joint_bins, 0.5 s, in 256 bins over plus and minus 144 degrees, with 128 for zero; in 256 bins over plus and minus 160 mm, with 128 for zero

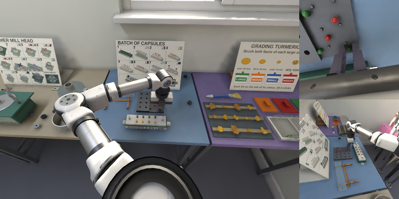R joints -53 86 95 116 96 87 117, 677 -38 24, 0 0 -100, 0 -100 0, 15. Torso joints 617. Base. Camera 248 4 605, 65 3 -76, 5 -100 0

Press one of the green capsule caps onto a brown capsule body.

128 128 128 128 128 128 128 26 128 128 128 128
